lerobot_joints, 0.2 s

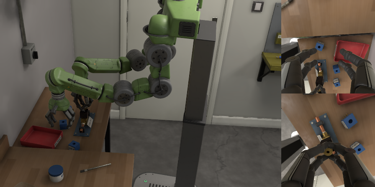R joints -37 6 61 35 134 127 -174, 473 100 117, 0 -1 -100, 97 -25 0, 0, tips 19 -3 145, 18 4 145, -18 6 146, -18 -5 147. L joints 18 -7 70 51 118 151 -76, 501 330 170, 0 -1 -100, 100 7 0, 60, tips 18 38 147, 18 -38 147, -18 -38 147, -18 38 147. Torso joints 807. Base. Camera -89 1535 1164, 15 -83 -53, -98 -20 4
{"right_j1.pos": -37.4, "right_j2.pos": 5.5, "right_j3.pos": 61.3, "right_j4.pos": 35.0, "right_j5.pos": 134.4, "right_j6.pos": 127.4, "right_j7.pos": -173.6, "right_grip.pos": 0, "right_thumb_x.pos": 18.7, "right_thumb_y.pos": -3.5, "right_thumb_z.pos": 145.4, "right_index_x.pos": 18.4, "right_index_y.pos": 4.2, "right_index_z.pos": 144.9, "right_middle_x.pos": -18.4, "right_middle_y.pos": 6.0, "right_middle_z.pos": 146.4, "right_ring_x.pos": -18.4, "right_ring_y.pos": -5.2, "right_ring_z.pos": 146.7, "left_j1.pos": 17.6, "left_j2.pos": -7.1, "left_j3.pos": 69.8, "left_j4.pos": 51.3, "left_j5.pos": 117.8, "left_j6.pos": 150.9, "left_j7.pos": -76.0, "left_grip.pos": 47, "left_thumb_x.pos": 18.4, "left_thumb_y.pos": 38.0, "left_thumb_z.pos": 146.7, "left_index_x.pos": 18.4, "left_index_y.pos": -37.8, "left_index_z.pos": 146.5, "left_middle_x.pos": -18.4, "left_middle_y.pos": -37.8, "left_middle_z.pos": 146.5, "left_ring_x.pos": -18.4, "left_ring_y.pos": 37.9, "left_ring_z.pos": 146.9, "t1.pos": 807.1, "forward.pos": 0.0, "left.pos": 0.0, "turn_left.pos": 0.0}

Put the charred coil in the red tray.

{"right_j1.pos": -37.5, "right_j2.pos": 5.8, "right_j3.pos": 61.2, "right_j4.pos": 34.9, "right_j5.pos": 134.3, "right_j6.pos": 127.5, "right_j7.pos": -173.3, "right_grip.pos": 0, "right_thumb_x.pos": 18.5, "right_thumb_y.pos": 0.5, "right_thumb_z.pos": 143.4, "right_index_x.pos": 18.4, "right_index_y.pos": -2.7, "right_index_z.pos": 141.9, "right_middle_x.pos": -18.4, "right_middle_y.pos": -4.0, "right_middle_z.pos": 141.4, "right_ring_x.pos": -18.4, "right_ring_y.pos": 5.9, "right_ring_z.pos": 141.6, "left_j1.pos": 17.6, "left_j2.pos": -7.0, "left_j3.pos": 69.8, "left_j4.pos": 51.2, "left_j5.pos": 117.8, "left_j6.pos": 150.9, "left_j7.pos": -76.1, "left_grip.pos": 48, "left_thumb_x.pos": 18.4, "left_thumb_y.pos": 37.9, "left_thumb_z.pos": 146.7, "left_index_x.pos": 18.4, "left_index_y.pos": -38.3, "left_index_z.pos": 146.9, "left_middle_x.pos": -18.4, "left_middle_y.pos": -38.3, "left_middle_z.pos": 146.9, "left_ring_x.pos": -18.4, "left_ring_y.pos": 38.3, "left_ring_z.pos": 146.9, "t1.pos": 807.1, "forward.pos": 0.0, "left.pos": 0.1, "turn_left.pos": 0.0}
